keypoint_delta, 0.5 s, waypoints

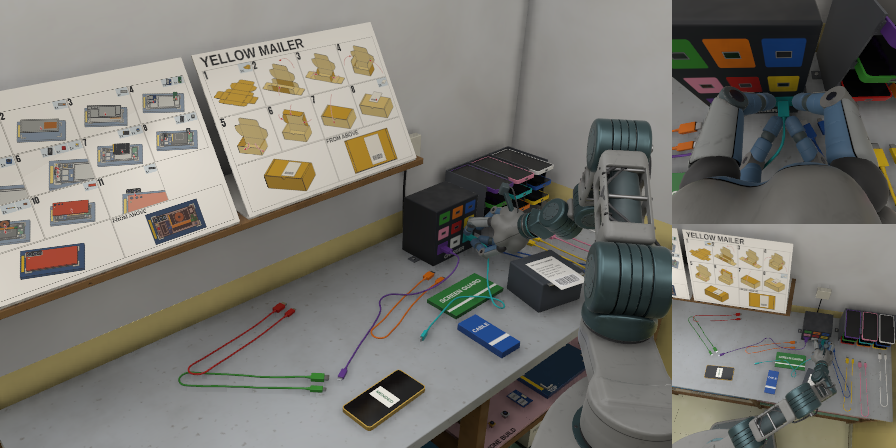R 340 798 1423, -51 53 68, 80 59 13, 25, tips 0 -28 158, 28 0 157, 0 16 156, -15 0 156. Base. Camera 854, -1 47 88, 100 1 0

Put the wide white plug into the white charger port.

R507455490512545478532543470t500503500i497500500m500509502r490500502 B500500500
